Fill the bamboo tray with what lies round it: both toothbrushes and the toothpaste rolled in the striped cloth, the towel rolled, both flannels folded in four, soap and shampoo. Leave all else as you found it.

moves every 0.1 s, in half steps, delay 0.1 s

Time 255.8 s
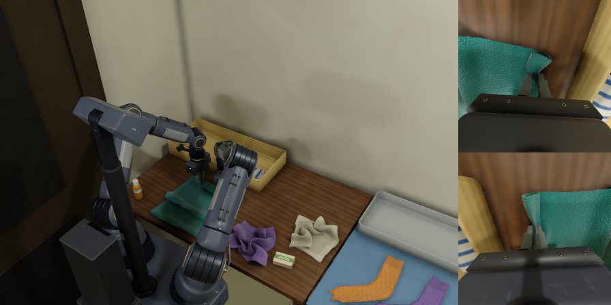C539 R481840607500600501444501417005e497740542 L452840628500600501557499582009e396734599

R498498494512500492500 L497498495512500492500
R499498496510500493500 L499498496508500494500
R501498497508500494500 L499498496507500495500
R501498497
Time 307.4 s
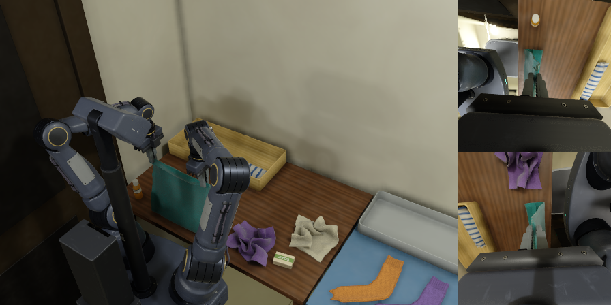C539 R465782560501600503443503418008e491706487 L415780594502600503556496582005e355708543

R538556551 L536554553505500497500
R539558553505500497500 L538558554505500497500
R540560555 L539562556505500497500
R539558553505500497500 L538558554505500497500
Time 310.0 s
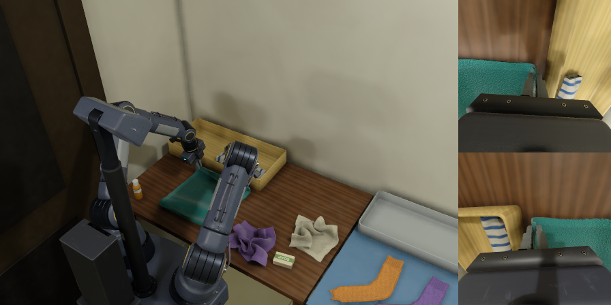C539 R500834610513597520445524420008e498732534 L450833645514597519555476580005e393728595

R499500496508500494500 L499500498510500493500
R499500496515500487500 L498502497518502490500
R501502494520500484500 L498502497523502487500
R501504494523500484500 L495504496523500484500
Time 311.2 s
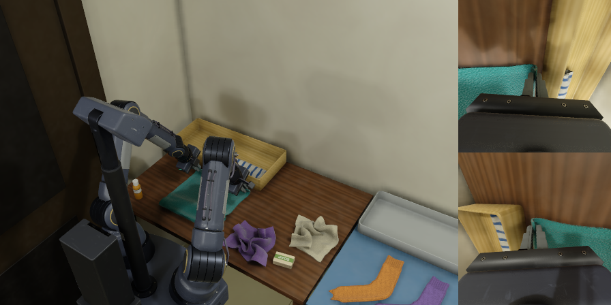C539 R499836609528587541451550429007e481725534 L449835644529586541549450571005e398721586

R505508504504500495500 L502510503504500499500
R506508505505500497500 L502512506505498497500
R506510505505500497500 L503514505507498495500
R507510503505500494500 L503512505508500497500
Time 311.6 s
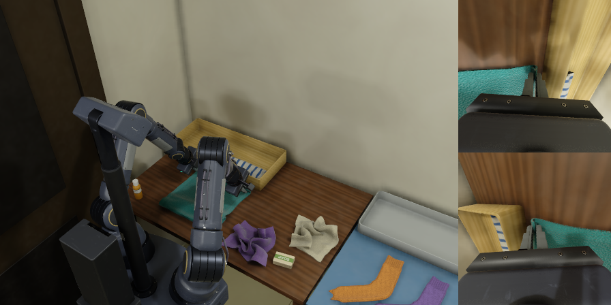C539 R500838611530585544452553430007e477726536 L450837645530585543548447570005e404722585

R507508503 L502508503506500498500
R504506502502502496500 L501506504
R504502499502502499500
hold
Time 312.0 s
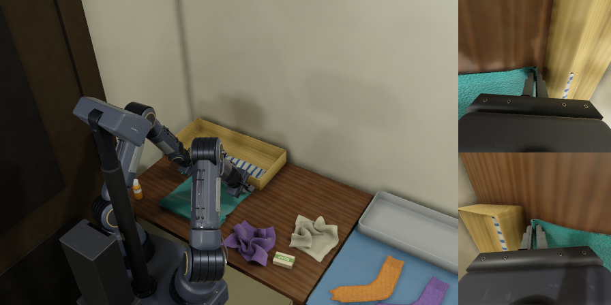C539 R501839612532583546453556432007e471728538 L451839646531583546547444568005e412723583

hold
hold
R501502497500500500508 L499498498503500501510
L499498498502500499508
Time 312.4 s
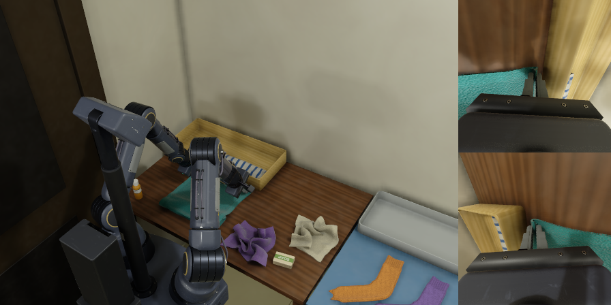C539 R501839612532583546453556432007e470728538 L451839646532583546547444568005e412724583

L501496497
R501500497 L498494497500498500500
R498494494497502502500 L497490492498498501500
R495488489495500503500 L496486488497500502500
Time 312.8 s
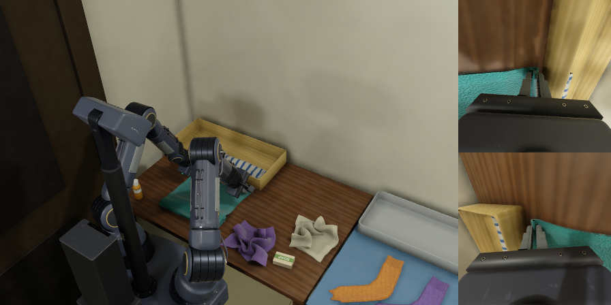C539 R501839612532583546453556432007e470728538 L450838646531583546547444568013e413723582

R490480485493500505500 L491480484493500505500
R485476481490500507527 L488478479491500508521
R481476476487500509500 L484476477487500509500e412496524
R483480473485500510500 L483478473485500510500e418502525
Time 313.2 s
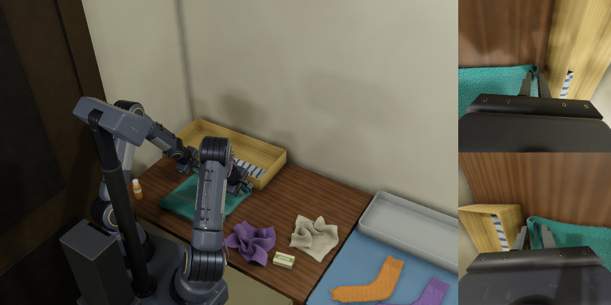C539 R499835609529587541451550429034e478725534 L449835643528586542549450571013e403721584

R478480469480500514500 L478478469480500514500e429504517
R474478467477500516500 L478480464477500516500e451502510
R472478463475500517500 L475480461475500517500
R469480458474500518500 L472480456474500518500
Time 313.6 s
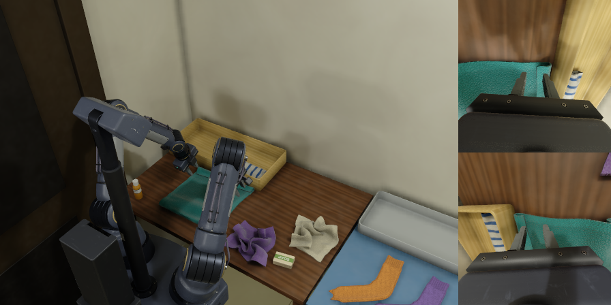C539 R494831602520594528446534423034e489723529 L444831637519594529553466578034e388721587

R466482455476500519500 L471482452475502517500
R466486455481500515500 L470486453477500513500
R466488455485500510500 L470490453485500510500
R467494452488500508500 L467494452490500507500
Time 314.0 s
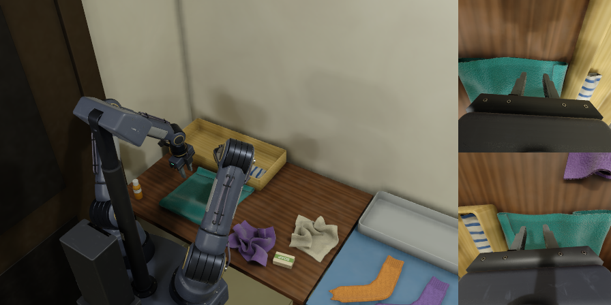C539 R487828594509599513444515419034e495723525 L438827627508599513556485582034e383720586

R465498449 L466498448495500503500
R462502446 L464502447
R458506439 L458508439
R457510438 L456510436
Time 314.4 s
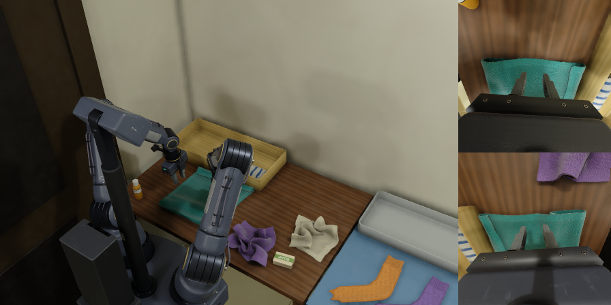C539 R480828583506599509443511418034e494719521 L431828617506599510556488582034e379716581

R454512434 L456512433
R454512434 L457512435
R459512441 L461512440
R465512449 L465512446
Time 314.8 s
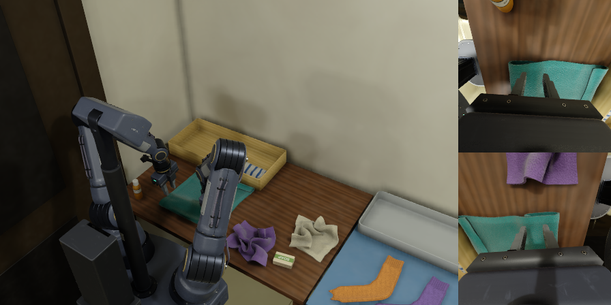C539 R471830570506599509443511418034e489715517 L422830604506599510556488582034e374713574

R475508461 L474508462498500501500
R485506474 L483504475
R491502487 L493502486
R497500495
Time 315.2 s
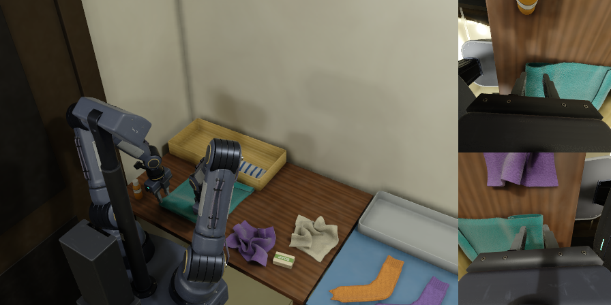C539 R466832563506599509443511418034e486713515 L417832597506599509556489582034e372711570

hold
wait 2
R499506498500500500494 L498506497500500500494
R498516497 L497514495
R497524495 L495524493
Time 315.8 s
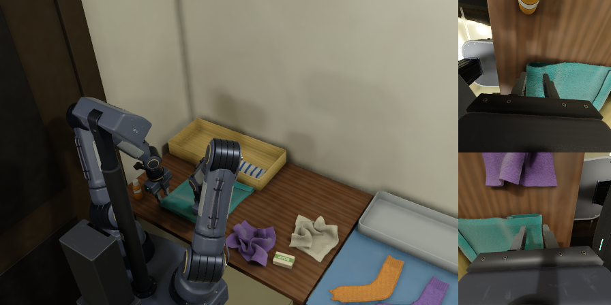C539 R466833563506599509443511418034e485713515 L417833596506599509556489582034e372711570

R498528494 L497530492
R499526496 L497528492
R499520496 L498520494
R498510497 L498510497
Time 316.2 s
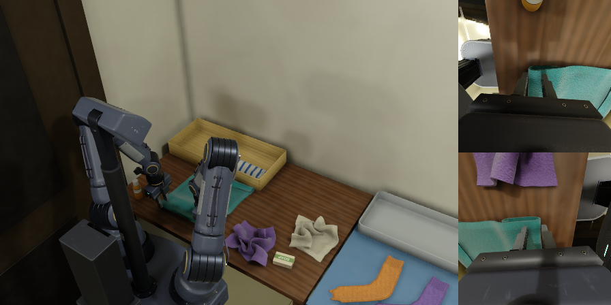C539 R465838563506599509443511418028e484715519 L416838595506599509556489582028e376713575

hold
R501500497
L501498497
hold
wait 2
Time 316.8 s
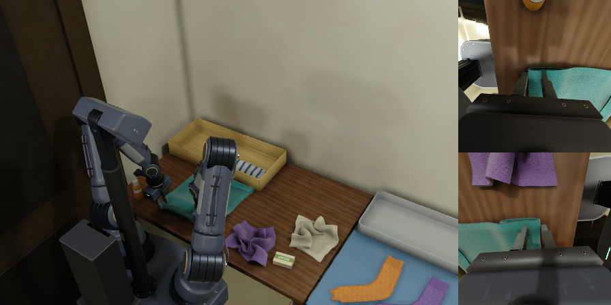C539 R465840562506599509443511418028e483716521 L416840595506599509556489582028e377713576

L502498499
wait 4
R499500498 L501500497
R499502498 L501502497
hold
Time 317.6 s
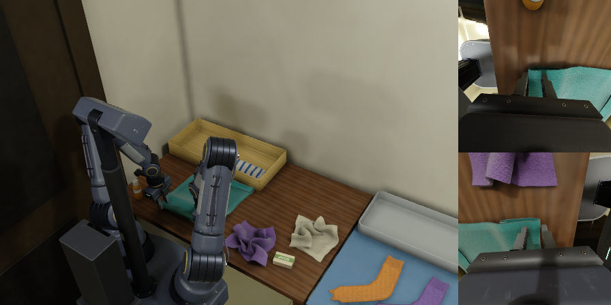C539 R465840562506599509443511418028e483716521 L416840595506599509556489582028e377713576

R502502499 L500502500
hold
R502502499500500500491 L499502498500500500492
R499502498 L501500497
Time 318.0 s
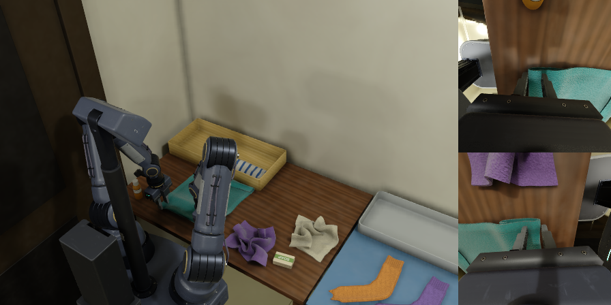C539 R465840562506599509443511418028e483716521 L416840595506599509556489582028e377714576

R499502498 L501500497
R501502497 L502502499
R501502497
hold
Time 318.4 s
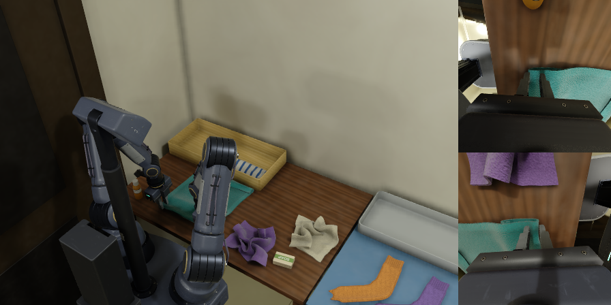C539 R465841563506599509443511418019e482716522 L416841595506599509556489582020e378714577

R501500497500500500493 L499500498500500500493
hold
R501502497 L499502498
hold
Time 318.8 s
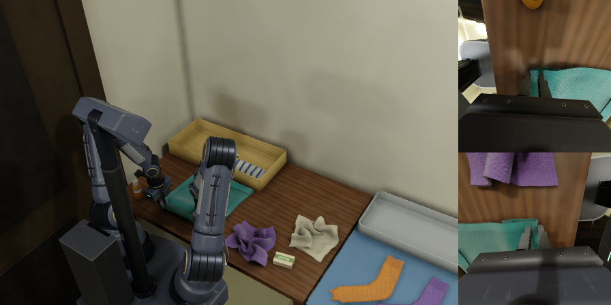C539 R465841562506599509443511418014e483716521 L416841595506599509556489582014e378714577

R502502499500500500495 L499500498500500500494
hold
L498502497
R501502497
hold
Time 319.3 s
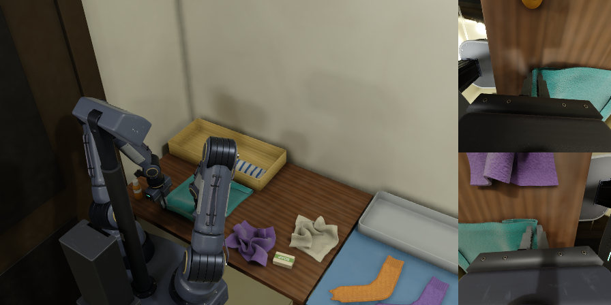C539 R465841562506599509443511418009e483716521 L416841595506599509556489582009e378714577

hold
R501500497
hold
R502502499
L498500497
R501502497
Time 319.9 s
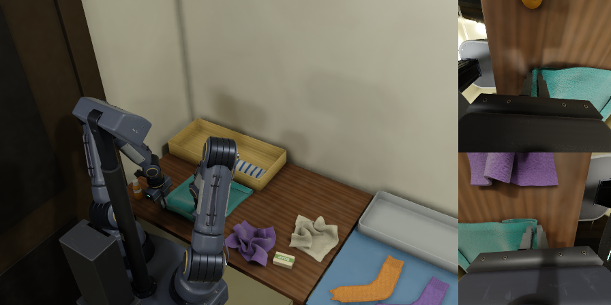C539 R465841563506599509443511418009e483716521 L416841595506599509556489582009e378714577

hold
L499502498
hold
R501500497
hold
R501502497
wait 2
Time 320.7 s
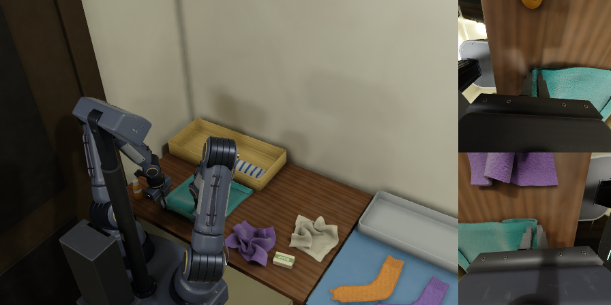C539 R465841562506599509443511418009e483716521 L416841595506599509556489582009e378714577

hold
hold
hold
hold
hold
hold
hold
L498500497
hold
L498502497
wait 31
R501492497498500501500 L498492497
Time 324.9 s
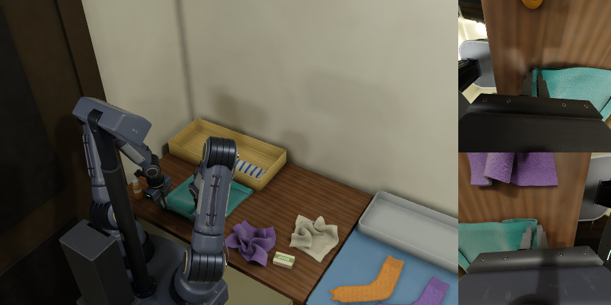C539 R465841562506599509443511418009e483716521 L416841595506599509556489582009e378714577

R499480496 L498480497499500503500
R498464494497498502500 L497464495498500504500
R497452492497498502500 L497450495495500503500
R499442491497500502500 L498440494495500503500
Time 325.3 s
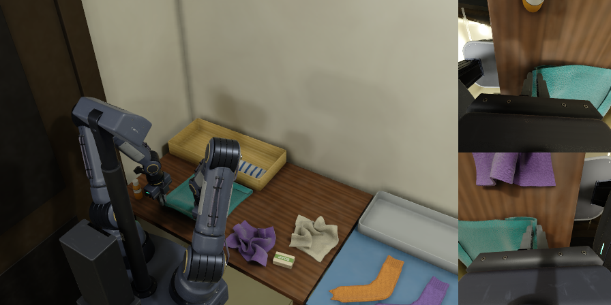C539 R465835562505600507444509418008e485715518 L416836595505600508556491582008e375712573

R497436492495500503500 L498434494497500502500
R497434492 L498434494497500502500
R498436494497500502500 L498436497497500502500
R498440494 L499440496
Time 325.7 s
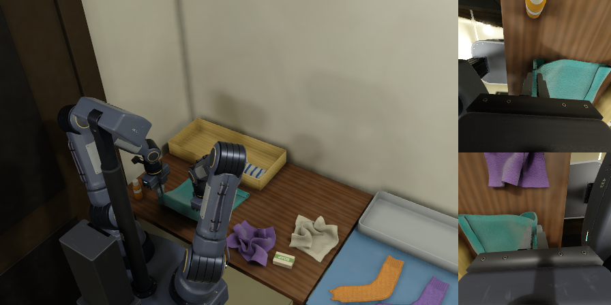C539 R464822561503600505444506418008e489711508 L415822594503600505557494582008e367709563

R498442497498500501500 L499440496498500501500
R498440497498500501500 L499440496498500501500
R501438497 L498440497
R501440497497500499500 L499440498498500501500
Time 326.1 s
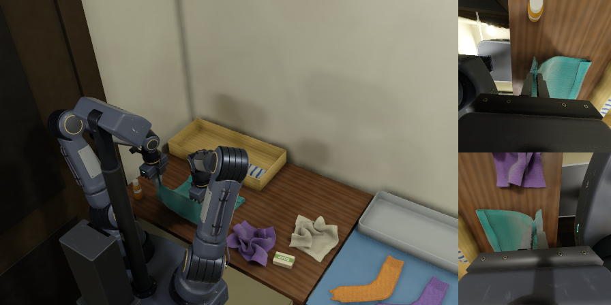C539 R464810560502600503444504418008e490709500 L415810594502600504557496582008e362708554

R499444498 L499442498
R499450498 L499450498
R502458499 L502458499
R507466507 L507466507
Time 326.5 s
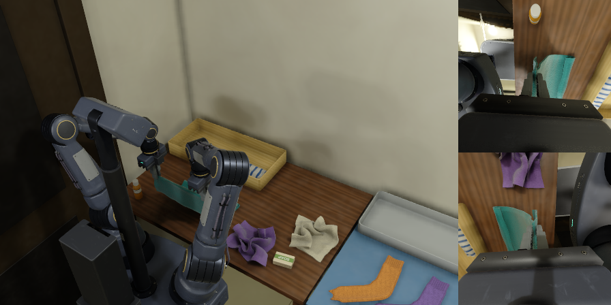C539 R464799560502600502444503417008e491707494 L415799593502600503557496582008e359707548

R515470519 L514470520
R524474535502500499500 L524474535502500499500
R533476548 L534476545
R539478553503500498500 L539478553503500498500
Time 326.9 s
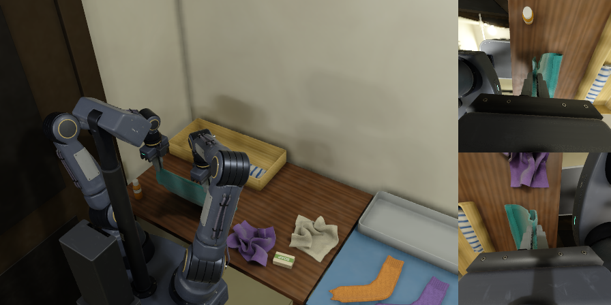C539 R467793566503600503444504417008e491707494 L419793599502600504557496582008e360707550

R537482550 L535482551
R529488538503500498500 L527486539504500499500
R521492527 L519490528
R510496510 L511494512
